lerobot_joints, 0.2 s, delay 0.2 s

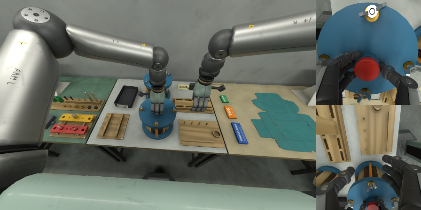R joints 129 30 -128 112 -64 25 -14, 501 -177 247, 0 -1 -100, -100 0 0, 59, tips 0 -39 145, 23 38 146, 0 38 147, -23 38 146. L joints 112 12 -114 99 -68 18 -4, 502 26 190, -1 0 -100, 100 0 -1, 45, tips 0 29 144, 23 -22 145, 0 -33 146, -23 -23 145. Torso joints 767. Base. Camera 132 3 680, 63 4 -78, 5 -100 0
{"right_j1.pos": 128.8, "right_j2.pos": 30.0, "right_j3.pos": -127.7, "right_j4.pos": 111.5, "right_j5.pos": -63.7, "right_j6.pos": 24.7, "right_j7.pos": -14.0, "right_grip.pos": 47, "right_thumb_x.pos": 0.0, "right_thumb_y.pos": -39.1, "right_thumb_z.pos": 145.0, "right_index_x.pos": 23.0, "right_index_y.pos": 37.5, "right_index_z.pos": 146.4, "right_middle_x.pos": 0.0, "right_middle_y.pos": 37.6, "right_middle_z.pos": 146.7, "right_ring_x.pos": -23.0, "right_ring_y.pos": 37.5, "right_ring_z.pos": 146.4, "left_j1.pos": 111.6, "left_j2.pos": 11.9, "left_j3.pos": -113.6, "left_j4.pos": 99.1, "left_j5.pos": -68.2, "left_j6.pos": 18.3, "left_j7.pos": -4.1, "left_grip.pos": 36, "left_thumb_x.pos": 0.0, "left_thumb_y.pos": 29.4, "left_thumb_z.pos": 144.0, "left_index_x.pos": 23.0, "left_index_y.pos": -22.3, "left_index_z.pos": 145.4, "left_middle_x.pos": 0.0, "left_middle_y.pos": -33.5, "left_middle_z.pos": 146.4, "left_ring_x.pos": -23.0, "left_ring_y.pos": -22.7, "left_ring_z.pos": 145.4, "t1.pos": 767.1, "forward.pos": 0.0, "left.pos": 0.0, "turn_left.pos": 0.0}

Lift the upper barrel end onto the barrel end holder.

{"right_j1.pos": 128.8, "right_j2.pos": 30.1, "right_j3.pos": -127.6, "right_j4.pos": 111.8, "right_j5.pos": -63.8, "right_j6.pos": 24.6, "right_j7.pos": -13.9, "right_grip.pos": 47, "right_thumb_x.pos": 0.0, "right_thumb_y.pos": -40.2, "right_thumb_z.pos": 145.0, "right_index_x.pos": 23.0, "right_index_y.pos": 38.4, "right_index_z.pos": 146.5, "right_middle_x.pos": 0.0, "right_middle_y.pos": 38.4, "right_middle_z.pos": 146.8, "right_ring_x.pos": -23.0, "right_ring_y.pos": 38.4, "right_ring_z.pos": 146.5, "left_j1.pos": 113.2, "left_j2.pos": 12.3, "left_j3.pos": -112.5, "left_j4.pos": 99.6, "left_j5.pos": -69.4, "left_j6.pos": 19.6, "left_j7.pos": -4.0, "left_grip.pos": 24, "left_thumb_x.pos": 0.0, "left_thumb_y.pos": -5.6, "left_thumb_z.pos": 129.0, "left_index_x.pos": 23.0, "left_index_y.pos": -6.3, "left_index_z.pos": 140.4, "left_middle_x.pos": 0.0, "left_middle_y.pos": -5.5, "left_middle_z.pos": 139.4, "left_ring_x.pos": -23.0, "left_ring_y.pos": -5.7, "left_ring_z.pos": 140.4, "t1.pos": 767.4, "forward.pos": -0.1, "left.pos": -0.1, "turn_left.pos": 0.0}
